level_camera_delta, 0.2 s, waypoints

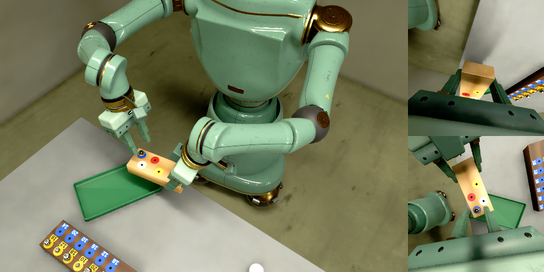R -155 695 541, 21 97 -15, -58 0 -81, 35. L -65 751 484, -38 91 18, -43 -1 -90, 60. Camera 851, 0 78 63, 100 0 0

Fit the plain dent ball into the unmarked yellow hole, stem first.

R502519499500500500492 L500499500500500500484
